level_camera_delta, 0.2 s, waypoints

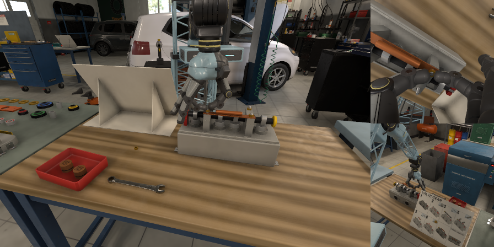R 70 231 529, 3 100 1, -96 3 -27, 6, tips 0 -16 158, 30 96 176, 0 13 159, -30 102 174. Base. Camera 394, 0 47 88, 100 0 0

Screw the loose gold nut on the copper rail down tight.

R501501499500499500494t500501499i500501500m500498499r500502499 B500500500
